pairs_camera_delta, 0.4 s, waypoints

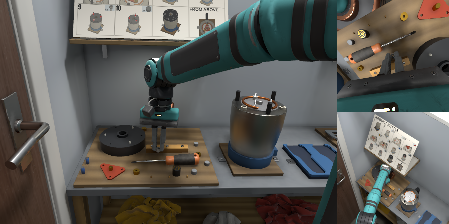R -30 106 743, -5 96 26, -99 -8 11, 11. Base. Camera 451, 3 -91 -41

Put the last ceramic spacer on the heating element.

position x=+134 y=-56 z=-97 rotation rx=+4.9 ry=+11.5 rz=+5.8 grip=-3
